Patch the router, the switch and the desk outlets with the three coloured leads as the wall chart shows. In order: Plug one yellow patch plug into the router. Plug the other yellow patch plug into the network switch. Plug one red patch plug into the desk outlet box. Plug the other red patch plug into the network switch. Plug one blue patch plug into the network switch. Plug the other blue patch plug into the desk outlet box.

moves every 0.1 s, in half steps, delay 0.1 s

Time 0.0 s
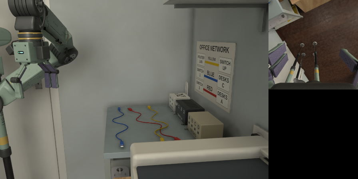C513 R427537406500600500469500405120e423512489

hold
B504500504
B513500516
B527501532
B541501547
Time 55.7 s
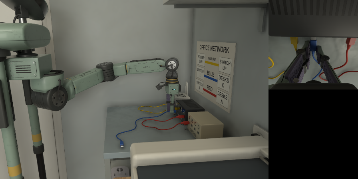C513 R549595534500600500510500400014e460544547

R521500502
R524500503
R521500502
R520500502
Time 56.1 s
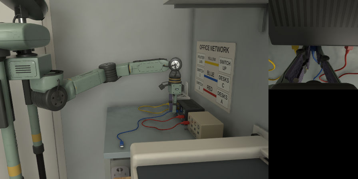C513 R553595534499600500510500400014e465545544

R511500501
R504502501
R498502501
hold
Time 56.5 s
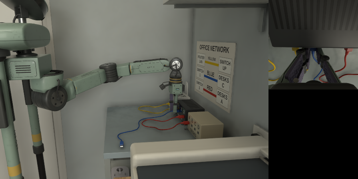C513 R553595534500600500510500400014e464545544

R498500501
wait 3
R498500501500500500515
hold
hold
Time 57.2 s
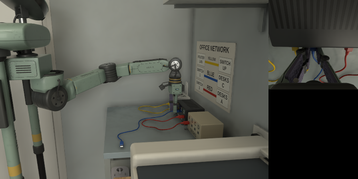C513 R553595534500600500510500400014e464545545

hold
hold
hold
R499498498
R495486497500502500500
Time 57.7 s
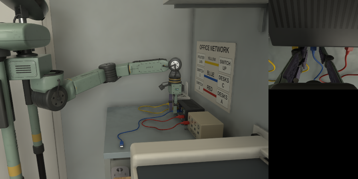C513 R553595534500600500510500400029e463545545

R489474497
R472462490500510500500e478472511
R458458479500518500500
R446464466500528500500
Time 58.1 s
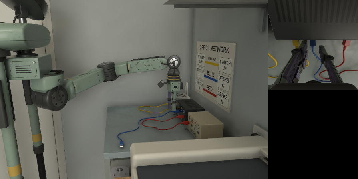C513 R550591533500600500507500400029e461542546

R440478455498534501500
R441488445499538502500
R442494440501538502500e473492514
R445498437501538502500
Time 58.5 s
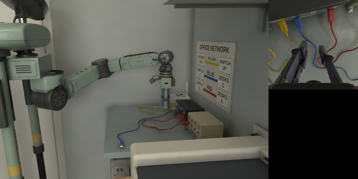C513 R538585525501600500484500401029e453540551

R447498437498538501500
R449500434498538501500
R447502435499538502500
R447500435499540502500e493502504
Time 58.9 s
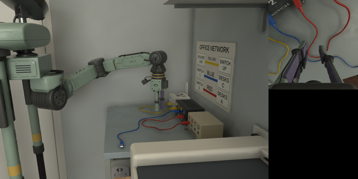C513 R527585512501600500459501409029e448540553

R447500437499538502500e496498501
R447500435498538501500e498500501
R447500435498538501503e502504499
R447500435499538502500e506504498
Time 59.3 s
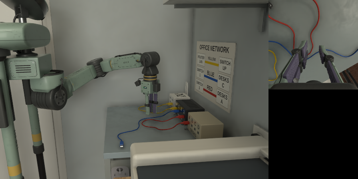C513 R516585498501600500435501424029e447540554

R447500435501538502500e511500495
R449502434501538502500
R449500434498538501500
R447502437498538501500
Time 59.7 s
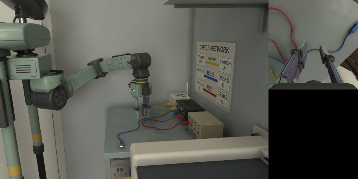C513 R504585483500600501415501447032e449540553

R447504437498538501500
R449512436499538502500e529504485
R453520441501538502500e532504482
R454528445501536502500e532506482
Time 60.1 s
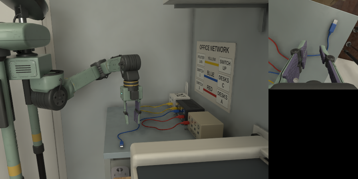C513 R493587470500600500404500472032e455541550

R457530448498534501500
R469524461498526501500
R480514477498516501500
R490506488
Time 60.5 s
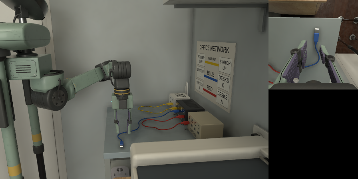C513 R486592461500600500400500492032e460543547

hold
hold
hold
R501516502
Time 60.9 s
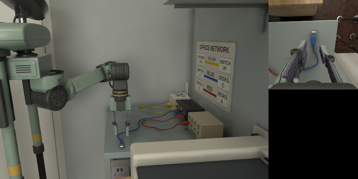C513 R485592460500600500400500495032e461543547

R501532502500500500496
R501542502
R500544500500502500495
R500536500
